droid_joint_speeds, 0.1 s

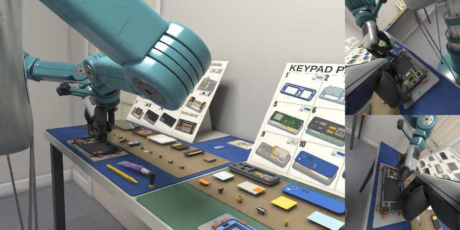R joints 52 33 -87 122 27 -61 38, 332 -8 41, 0 0 -100, 57 82 0, 0, tips 22 44 81, 17 48 124, 6 44 74. L joints 36 43 -60 108 72 -58 -44, 352 106 8, 0 -2 -100, 1 100 -2, 8, tips 18 -31 106, 18 -63 107, 7 -43 72. Torso joints 335. Base. Camera 24 -680 252, 61 77 -19, 78 -62 4

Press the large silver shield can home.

[0.00, 0.00, 0.00, 0.00, 0.00, 0.00, 0.00, 1.00, 0.000, 0.000, 0.000, 0.000, 0.000, 0.000, 0.000, 0.000, 0.000, 0.00, 0.00, 0.00, 0.00, 0.00, 0.00, 0.00, 0.92, 0.000, 0.000, 0.000, 0.000, 0.000, 0.000, 0.000, 0.000, 0.000, 0.000, 0.000, 0.000, 0.00]
